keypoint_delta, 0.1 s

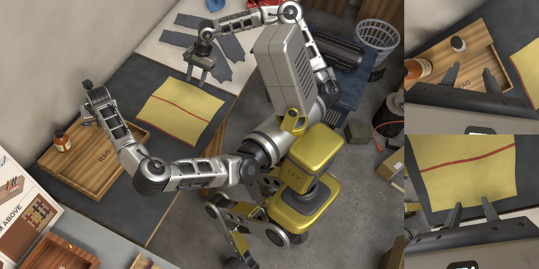R 49 1177 1086, -14 96 -26, -88 0 48, 45. L -270 1128 837, -15 94 30, 95 5 32, 54. Base. Camera 2052, 5 82 58, 100 -6 0

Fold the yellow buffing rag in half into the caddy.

R500500500 L533502515504507478508504499 B500500500
